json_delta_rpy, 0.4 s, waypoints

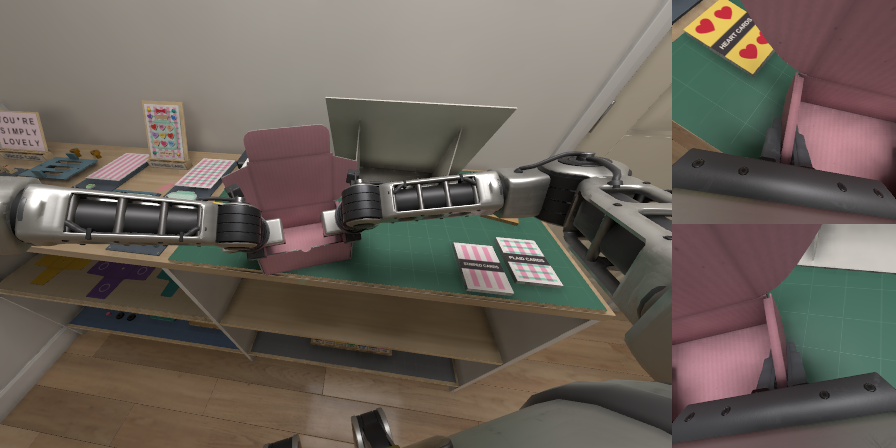R 491 -123 31, 57 0 -82, 0 -100 0, 9. L 494 67 32, 58 0 -81, 0 -100 -1, 9. Base. Head -14 45. Camera 115 -19 435, 69 -17 -70, -24 -97 0

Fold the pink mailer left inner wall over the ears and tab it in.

{"right": {"position": {"x": 0.9, "y": 0.0, "z": 2.9}, "rotation": {"roll": -0.1, "pitch": -0.5, "yaw": 0.0}, "grip": 0.24}, "left": {"position": {"x": -0.2, "y": 0.2, "z": 1.8}, "rotation": {"roll": 0.1, "pitch": 0.5, "yaw": 0.0}, "grip": 0.24}, "base": {"forward": 0.0, "left": -0.1, "turn_left": 0.0}, "head": {"pan": 0.1, "tilt": 0.0}}
